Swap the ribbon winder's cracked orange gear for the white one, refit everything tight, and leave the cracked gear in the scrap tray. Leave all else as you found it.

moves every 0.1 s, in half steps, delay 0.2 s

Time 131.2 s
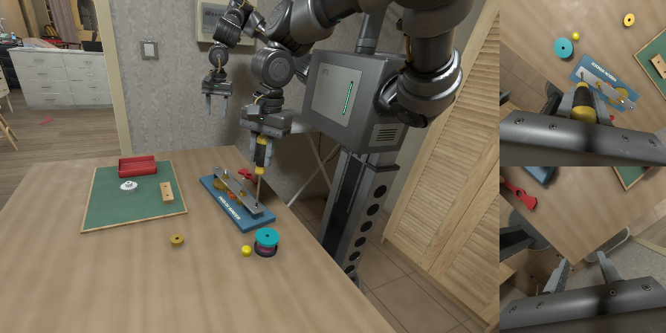C528 R474574492499600500400499506052e488481548 L513569385500600499408500540029e556473346

L501510498503378500500e499512492
L501510498501380498500
L501510498501378498500
L501506498503378500500
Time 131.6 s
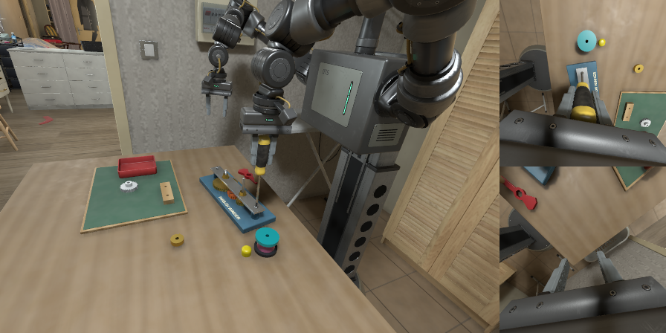C528 R474574492499600500400499506052e488481548 L514569384499600500408499461029e556474345

L503506500503376500500e500512490
L503506500503378500500
L503506500501380498500
L502506501501380498500e497512493
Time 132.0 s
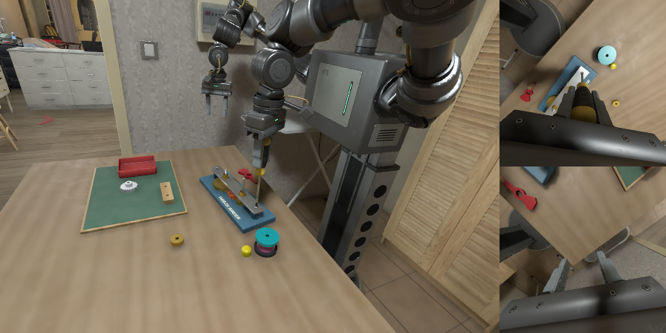C528 R474573492499600500400499506052e488481548 L514569384500600500465500406029e556476344

L503506502501380498500
L503506502501378498500
L503506502501378498500e495510494
L502506501503380500500
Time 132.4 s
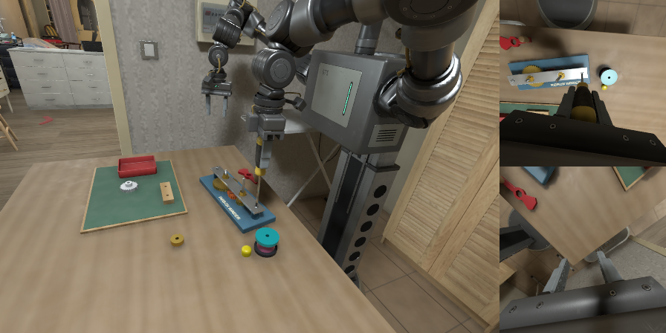C528 R474574492499600500400499506052e488481548 L514569384500600500543500410029e555478342

L500506503501380498500
L500506503501380498500e497510498
L500506503501378498500e498500503
L500506503503378500500
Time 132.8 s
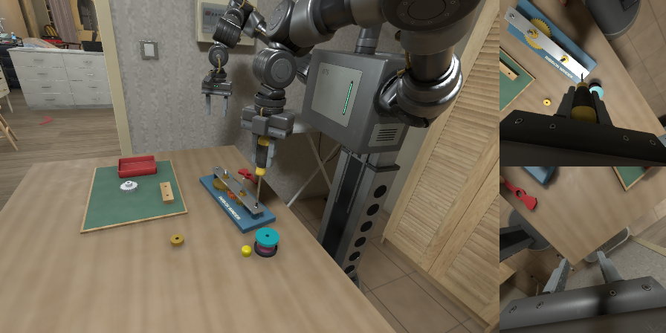C528 R474574492499600500400499506052e488481548 L514569384500600500595500468029e555479342

L500506503501380498500e497504498
L499506502501378498500
L499506502501380498500
L499506502503378500500e496512495
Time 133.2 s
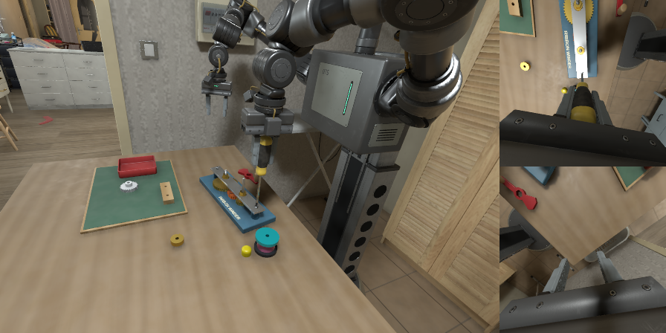C528 R474573492499600500400499506052e488481548 L514569385500600500588500547029e554479342

L499506502502380501500
L500506500503380500500
L498506499503388500500e498512496
L498506499503422500500
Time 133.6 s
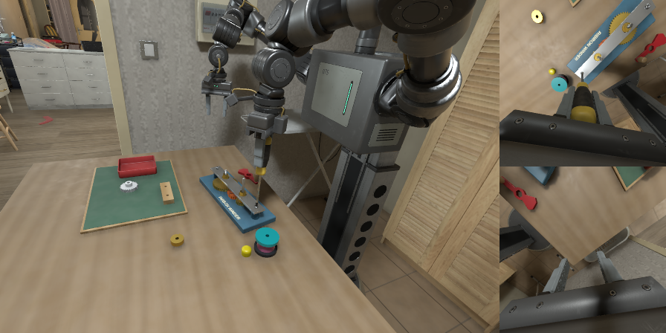C528 R474573492499600500400499506052e488481548 L514569385499600499527501596029e554481341

hold
L502506501500492500500
hold
hold
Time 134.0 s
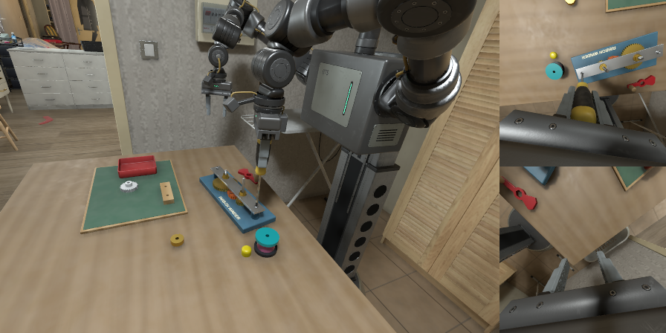C528 R474573492499600500400499506052e488481548 L514569385499600500493500600029e554481341

L500506500
L500502500
L500492500
L502488501501524498500
L502490501501566498500
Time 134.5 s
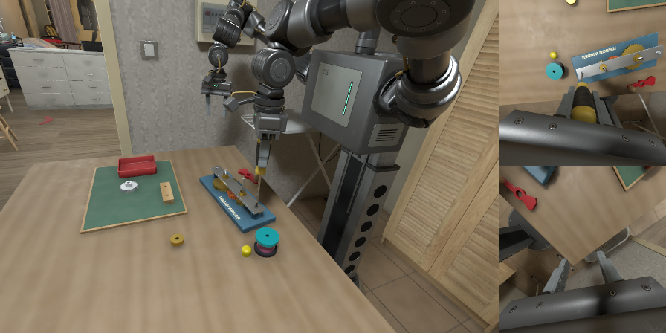C528 R474574492500600500400500506052e488481548 L514568385500600500493500600029e554481341

L503496500500602500500e505490503
L503498500500614503500
L503498500499618502500
L503500500500618500500e502492504
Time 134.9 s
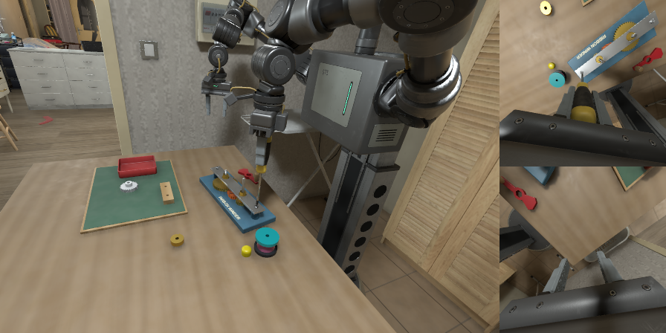C528 R474574492500600500400500506052e488481548 L514567385500600500547500588029e555479342

L501500498500620500500
L501500498500618500500
L501498498499618502500e504490505
L501498498499618502500
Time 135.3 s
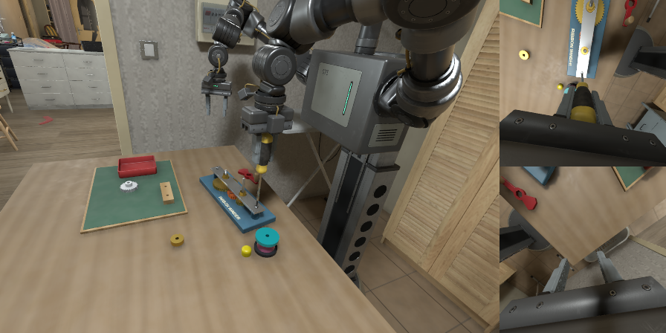C528 R474574492500600500400500506052e488481548 L514567385500600500596500528029e556478342

L501498498500618500500
L501500498500618500500e504492505
L498500499500618500500
L498500499500618500500
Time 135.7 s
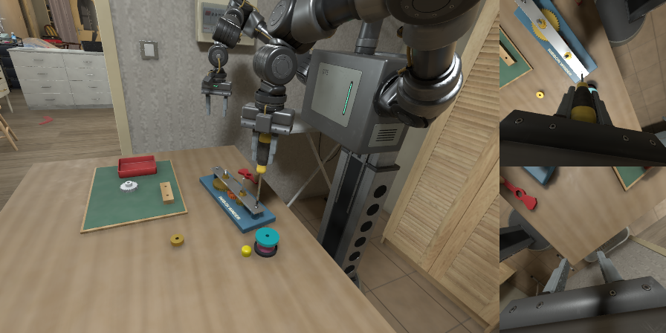C528 R474574492500600500400500506052e488481548 L515567384500600500587500450029e556476343

L500500500500618500500e502492504
L501500498500620500500
L500498500502618501500
L498500499500618500500e504492505
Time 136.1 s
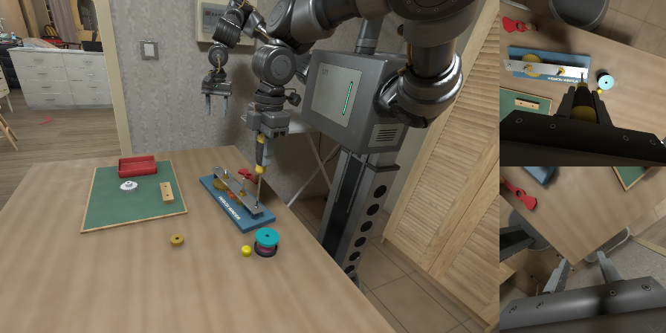C528 R474573492500600500400500506052e488481548 L514567384500600500525500403029e556475344

L498500499500618500500
L497498500499618502500
L499498502502616501500e503490507
L499498502502618501500
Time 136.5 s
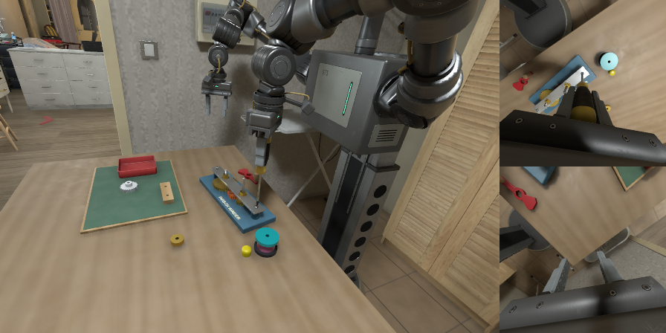C528 R474574492500600500400500506052e488481548 L514567384500600500449500414029e557474345

L500500500500618500500
L499500502499618502500
L499506502500596500500e497494508
L500514500500552500500
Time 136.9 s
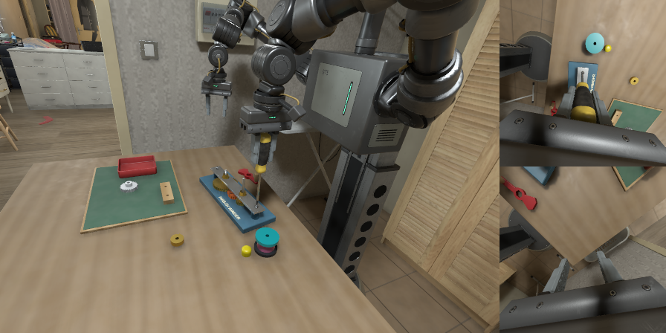C528 R474574492500600500400500506052e488481548 L514567384500600500403500477029e557472346

L500516500500494500500
L503510500501436498500
L501508498501398498500
L501508498503382500500e499512492
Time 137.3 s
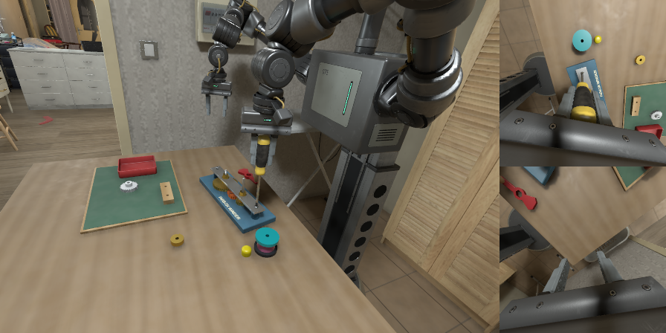C528 R474573492499600500400499506052e488481548 L514569384499600500401499483029e556472346

L503508500501378498500
L503508500501378498500
L503508500501378498500
L503508500503380500500e499512492
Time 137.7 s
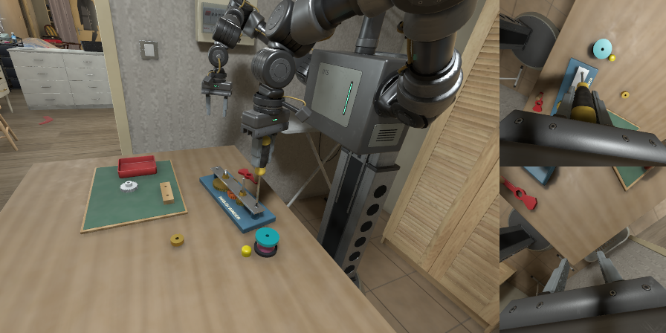C528 R474574492499600500400499506052e488481548 L514569384499600500442499418029e556474345

L503508500503380500500e499510492
L504508501501378498500e497510493
L503508502501380498500e495514494
L503508502501380498500e495512494
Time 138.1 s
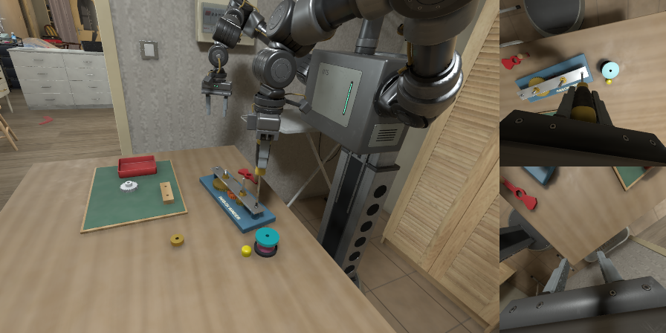C528 R474573492499600500400499506052e488481548 L514569384499600500519500402029e556475344

L502508501501378498500e495512494
L502508501503378500500e496514492
L502508501503380500500e496514492
L500508503503382500500e495514494
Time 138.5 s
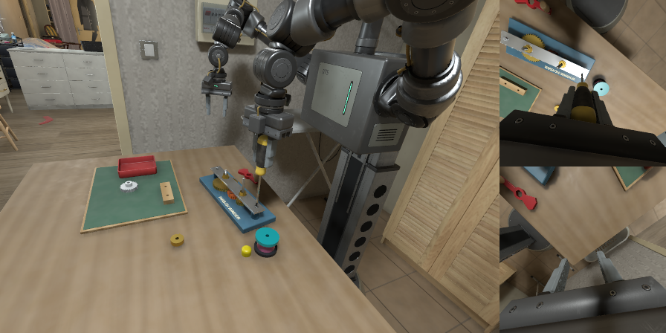C528 R474574492499600500400499506052e488481548 L514569384499600499584500445029e556477343

L500508503502380497500e495514494
L500508503502378497500e495514494
L500508503503378500500e495514494
L500508503503378500500e495514494
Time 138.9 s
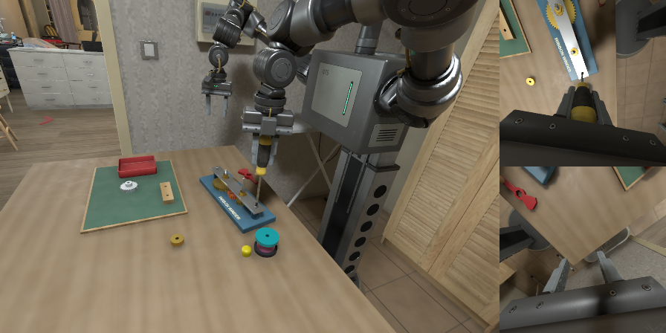C528 R474574492499600500400500506052e488481548 L514569385500600499598501520029e555478343

L499508502503380500500e495514494
L497508500504380498500e495514494
L497508500503378500500e496514492
L500508500503380500500e497514493
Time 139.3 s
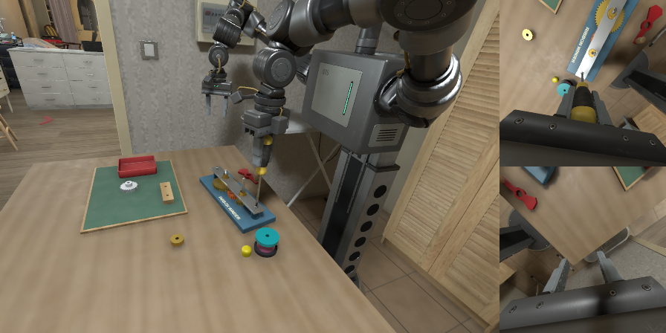C528 R474573492499600500400499506052e488481548 L514568385500600499553501585029e554479342

L500508500503402500500
L500508500503446500500
hold
hold
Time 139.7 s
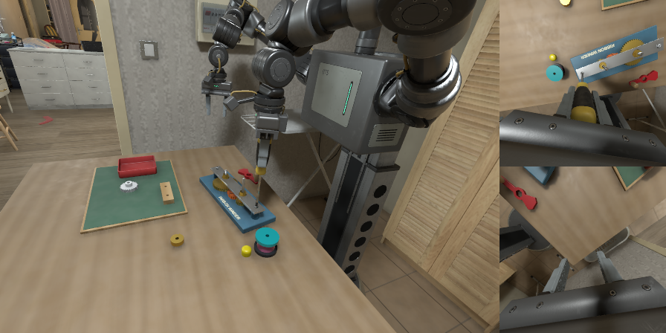C528 R474573492499600500400499506052e488481548 L514568385499600500495500600029e554481341

hold
L500498500
L500490500501506498500
L502488501501542498500
L502492501500584500500
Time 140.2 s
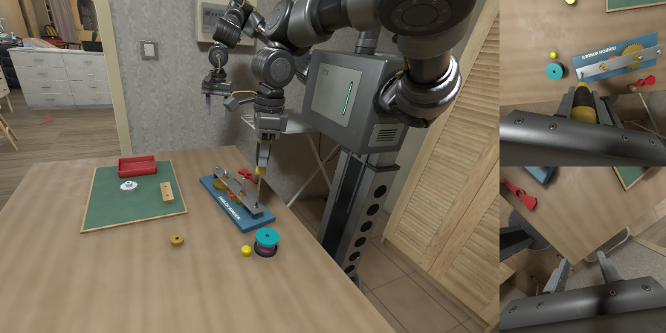C528 R474574492500600500400500506052e488481548 L514568385500600500495500600029e554480341

L503496502502610501500e505490503
L503498500502616501500
L503500500499618502500
L501500498499618502500e502492504
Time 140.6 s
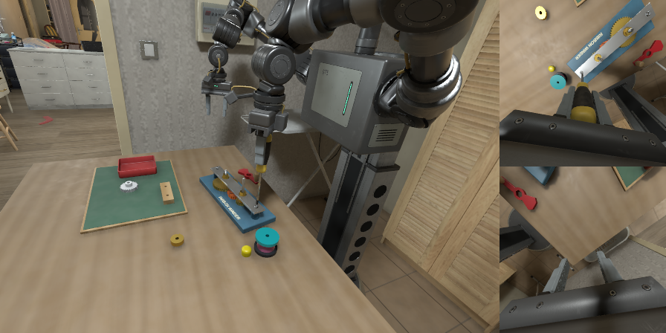C528 R474573492499600500400499506052e488481548 L514567385500600501556499583029e555479342

L501500498499620502500
L501498498500618500500
L503500500500618500500e504490505
L501500498500618500500
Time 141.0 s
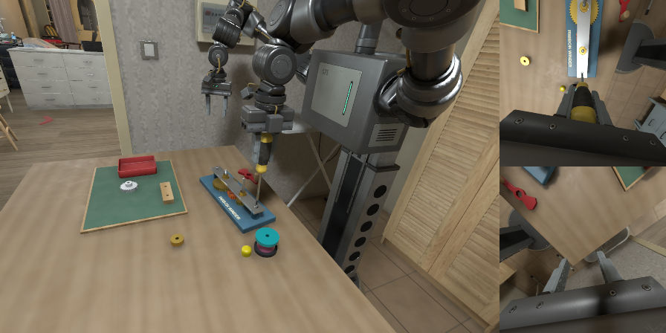C528 R474574492500600500400500506052e488481548 L515567385500600500598500518029e556478342

L501500498499618502500
L501498498499618502500e504492505
L500498497500620500500
L498498499500620500500
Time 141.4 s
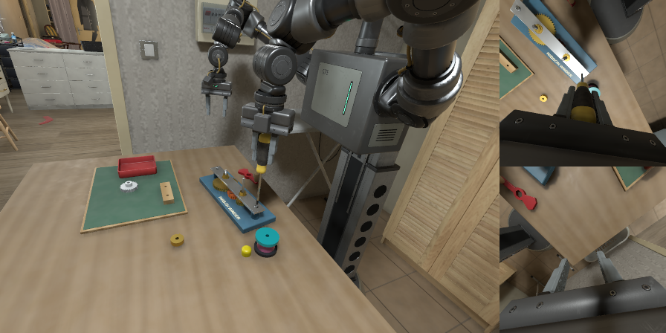C528 R474574492500600500400500506052e488481548 L515567384500600500582500443029e556476343

L498500499500618500500e504492505
L498500499500618500500
L498500499500620500500
L500498500502620501500e504490505
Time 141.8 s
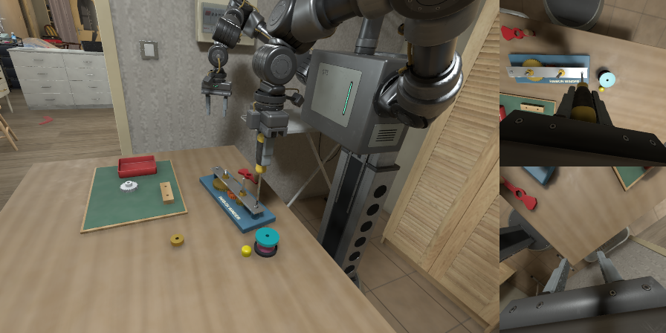C528 R474574492500600500400500506052e488481548 L514567384500600500516500401029e557474344

L498498499502618501500
L499498502500618500500
L499500502499620502500
L499500502499618502500e501490508
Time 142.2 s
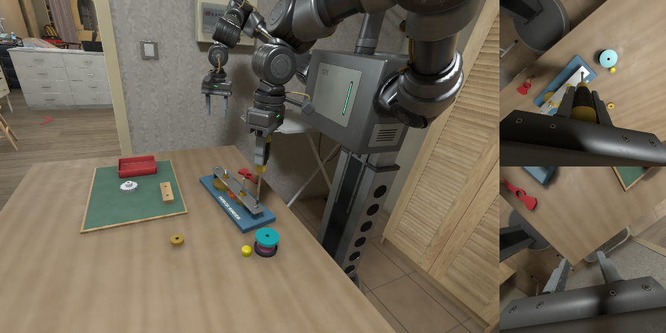C528 R474573492499600500400500506052e488481548 L514567384500600500440500420029e557473345

L499500502500618500500
L499500502500612500500
L500508500500574500500e497498505
L500516500500526500500e494504501
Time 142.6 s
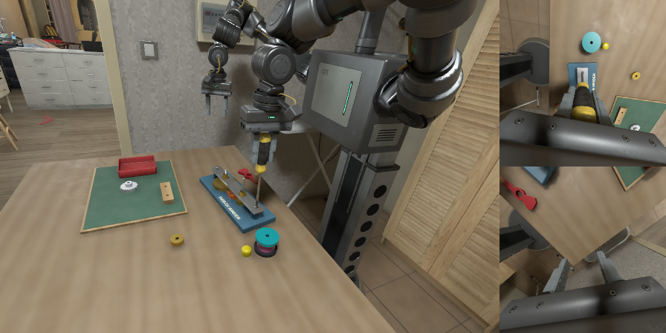C528 R474574492500600500400500506052e488481548 L514567384500600500401500485029e557472346

L500516500500462500500e494508498
L501508498501416498500e496510495
L501508498501386498500e497512490
L502508497501380498500e498514489
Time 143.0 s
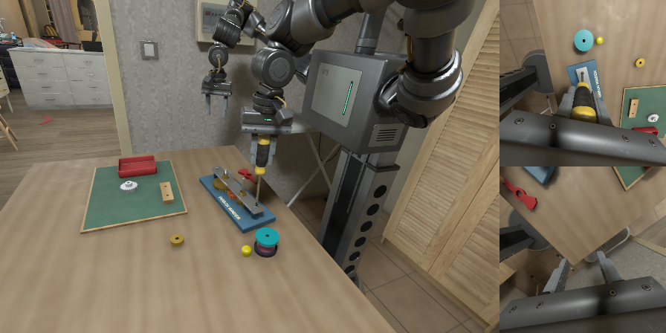C528 R474573492499600500400499506052e488481548 L514568384499600500403499474029e556472347

L504508498501378498500e497514490
L504508498501380498500e497514490
L504508501501380498500e496512492
L504508501501378498500
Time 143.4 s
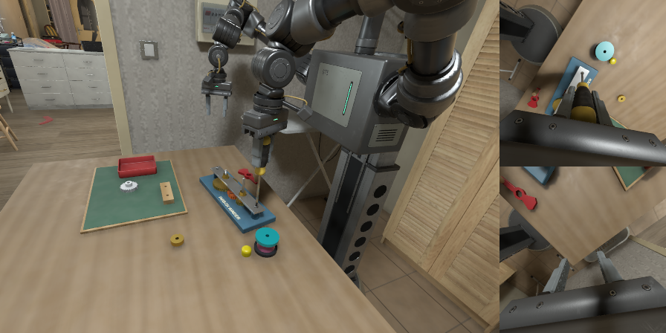C528 R474574492499600500400500506052e488481548 L514568384499600500451500413029e557474345

L504508501501378498500
L503508500501380498500
L502508501502380497500e495512494
L502508501502380497500e495510497
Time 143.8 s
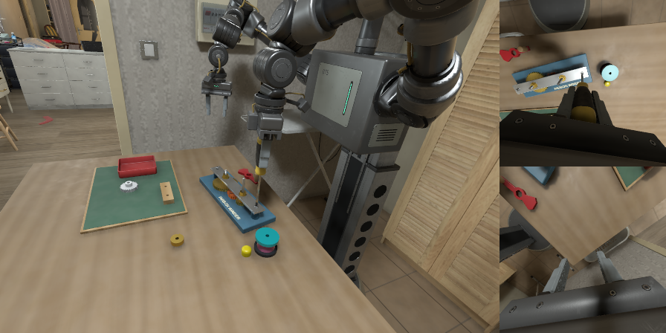C528 R474574492499600500400499506052e488481548 L514568384499600500528500404029e556476343

L503508502501378498500e495510497
L503508502501380498500e495512494
L503508502501378498500e495512494
L500508503504380498500e495514494
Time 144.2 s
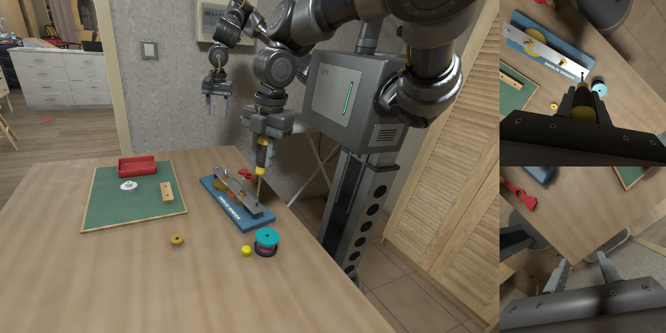C528 R474573492499600500400499506052e488481548 L514568384499600499588501453029e556477343

L500508503504378498500e495514494
L500508503503380500500e495514494
L500508503503380500500e495514494
L499508502503380500500e495514494
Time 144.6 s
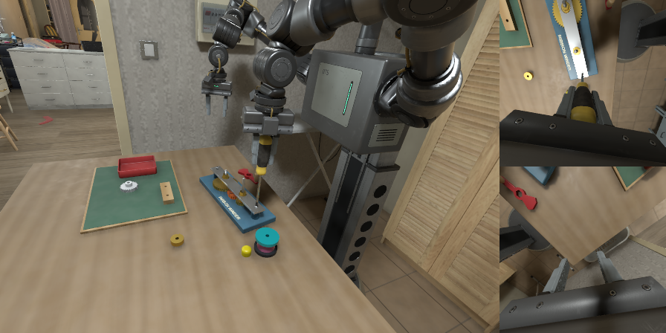C528 R474573492499600500400499506052e488481548 L514568385499600499595501530029e555478343

L499508502504378498500e495514494
L497508500503380500500e496516492
L499508502503380500500e496516492
L499508502503388500500e496516492
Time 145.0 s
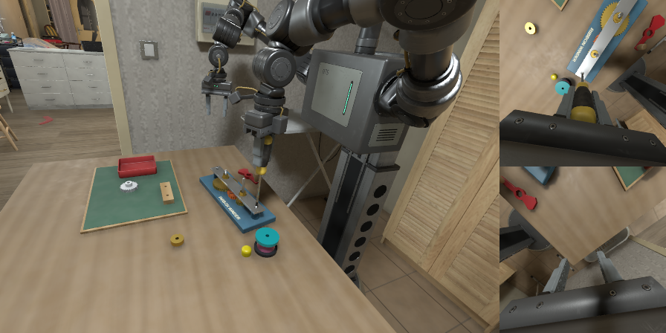C528 R474574492499600500400500506052e488481548 L514568385500600499545501589029e554479342

L500508500503424500500e497512493
L500508500503464500500
hold
hold
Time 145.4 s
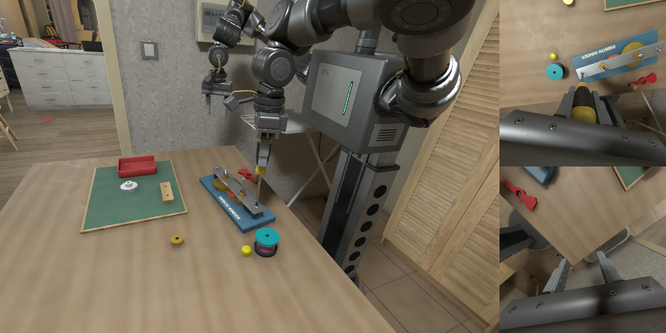C528 R474573492499600500400499506052e488481548 L514568385500600500494500600029e554480341

hold
L500498500
L500490500501506498500
L500488500501544498500
L502490501500586500500
